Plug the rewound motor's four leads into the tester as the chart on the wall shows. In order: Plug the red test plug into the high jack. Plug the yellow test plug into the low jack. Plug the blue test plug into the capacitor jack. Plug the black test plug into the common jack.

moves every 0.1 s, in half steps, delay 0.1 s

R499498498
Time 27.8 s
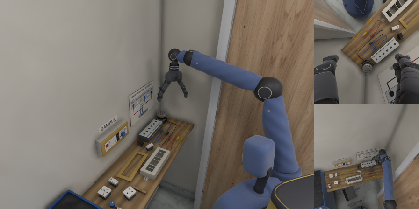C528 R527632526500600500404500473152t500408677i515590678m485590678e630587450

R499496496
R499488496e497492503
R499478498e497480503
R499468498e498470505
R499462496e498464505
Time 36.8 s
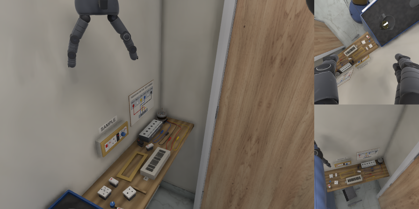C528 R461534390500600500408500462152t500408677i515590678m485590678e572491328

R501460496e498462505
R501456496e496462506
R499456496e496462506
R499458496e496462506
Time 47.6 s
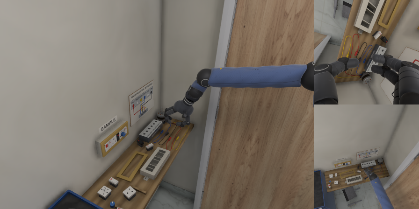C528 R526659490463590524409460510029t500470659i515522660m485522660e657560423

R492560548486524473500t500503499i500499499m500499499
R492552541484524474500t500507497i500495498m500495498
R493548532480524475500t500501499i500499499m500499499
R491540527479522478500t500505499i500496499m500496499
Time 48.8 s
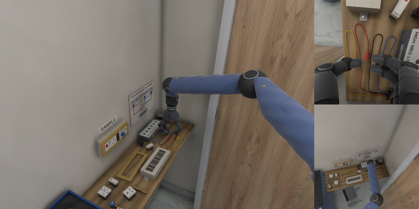C528 R524688506500600500411500545022t500477659i515521660m485521660e601573431

hold
hold
hold
hold
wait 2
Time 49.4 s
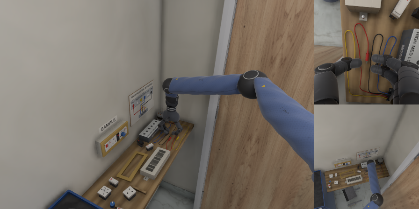C528 R524689505500600500411500545022t500477659i515521660m485521660e601573431

hold
R501496497
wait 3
R494516496500502500500t500502499i500499500m500499500
R491534493t500507497i500496498m500496498
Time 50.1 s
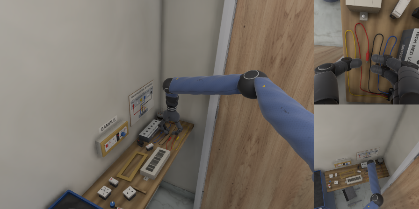C528 R524689506500600500411499545022t500477659i515521660m485521660e601573431

R491542493t500503499i500499500m500499500
R494536496t500506497i500495498m500495498
R498532494t500498501i500499501m500499501
R501526496t500501500i500498500m500498500
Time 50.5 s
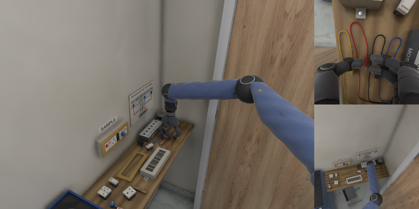C528 R523699505500600500411500545013t500483656i515518659m485518659e600579432

R501520497t500497502i500501501m500501501
R499516498i500501501m500501501
R499510496
R499506496
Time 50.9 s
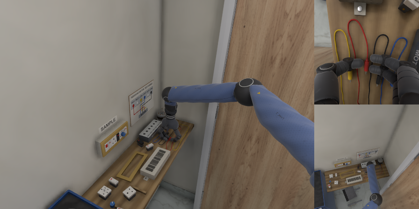C528 R523703505500600500411500545014t500480658i515517659m485517659e599582432

hold
Ri500502502m500502502
hold
Rt500500501m500503503
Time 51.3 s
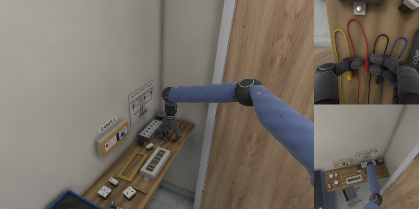C528 R523703505499600501411499546015t500480658i515517659m485517659e600583432

R499504496i500503503
R499496496
R499490496t500504500i500498502m500499502
R499490496t500506500i500496501m500496501
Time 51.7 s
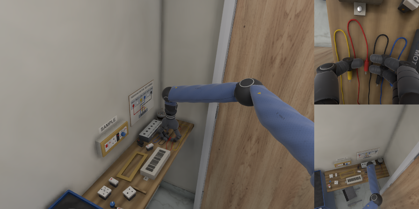C528 R523703505499600500411499545015t500480659i515518660m485518660e600582432

Ri500494500m500495500
Rt500504500i500494499m500494499
Rt500504500i500494500m500494500
Ri500494500m500495500
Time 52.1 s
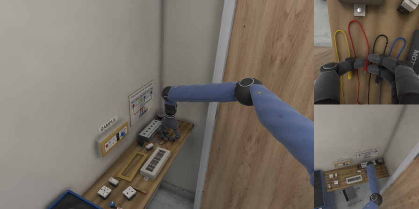C528 R522702505500600500411499545004t500486659i515512660m485513660e600582432

Rt500502497i500497498m500497498
Rt500511492i500490494m500490494
Rt500519487i500485490m500484490
Rt500521487i500484490m500482490
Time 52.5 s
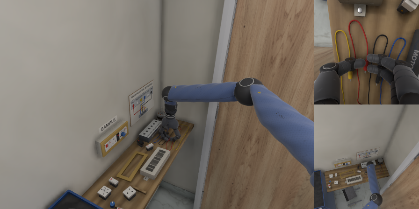C528 R523702505500600500411500545003t500486659i515509661m485512661e600582432

hold
R499492496t500520486
R499488496i500483489m500481489
R499482498t500520486
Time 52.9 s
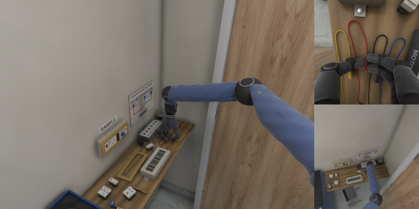C528 R522701505500600500411499545002t500487659i515509661m485513661e600581432

R501478497e489492498
R501476496
R499476496
R499478496
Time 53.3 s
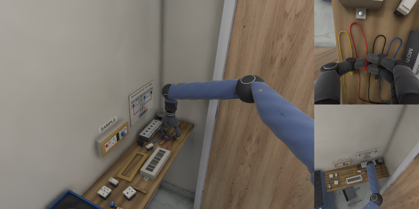C528 R523697505500600500411499545002t500487659i515509661m485513661e600578432

R499482498
hold
hold
hold
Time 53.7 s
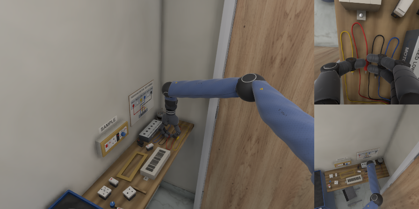C528 R523695505500600500411499545002t500487659i515509661m485513661e600577432

R499496496
R499496496500502500500
R499490496501506504500
R501482496505510509500
R501474496508516516500
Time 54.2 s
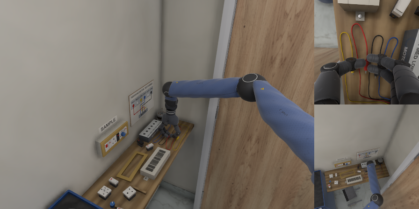C528 R522694505498600501412497548002t500487659i515509661m485513661e601577432

R495468493507522521500
R490464495507526525500
R485464495506526528500
R483466493504526528500
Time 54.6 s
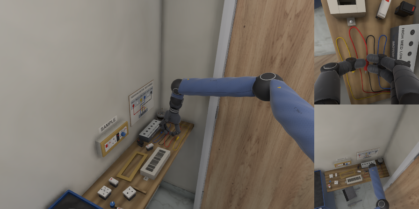C528 R521688504483598508423482561002t500487659i515509661m485513661e618576432

R478468493504524528500e573524497
R475470494503524531500e564524496
R475472494503524531500e566534495
R472474493501524532500e558540496
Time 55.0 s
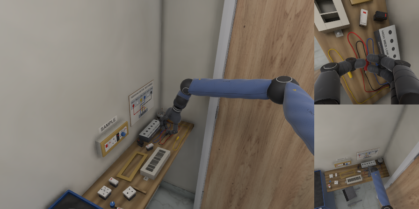C528 R516681504465592516441466573002t500487659i515509661m485513661e634580432

R470478494499524532500
R468480494499522532500
R469482496499522532500
R467484497497522533500
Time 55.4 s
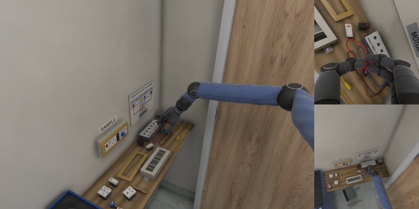C528 R509677503449583523464455582002t500487659i515509661m485513661e646587431

R469486496497520533500
R466486495495518534500
R467488497495518534500e529556492
R468492499493518534500e526558491
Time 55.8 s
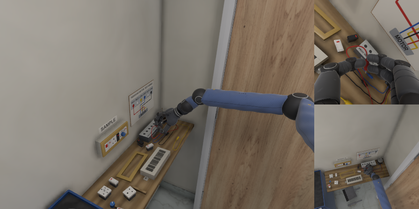C528 R502673503435570529488453587002t500487659i515509661m485513661e654598429

R470494498493516534500e526562489
R471496498491516535500e523566487
R471496498492514537500e516564490
R472500499492514537500
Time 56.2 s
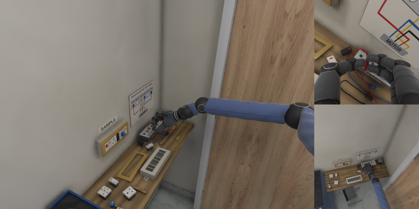C528 R495672504424555534510459591002t500487659i515509661m485513661e659608427

R475500501492512537500
R477500500490510538500
R478502499489510536500
R481504500489510536500
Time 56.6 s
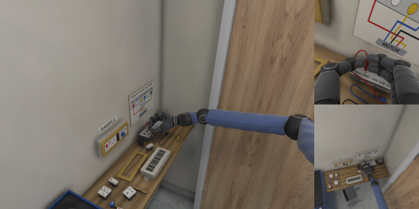C528 R490672505415537537527471592002t500487659i515509661m485513661e661622425

R483504500490508538500e495570485
R485506499488506538500
R485506499488504538500
R487510498491504533500
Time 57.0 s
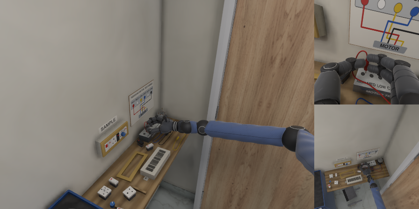C528 R487672505410518540538489592002t500487659i515509661m485513661e661635422

R489512500491502529500
R493518498496502518500
R497524497
R497520497e489514498
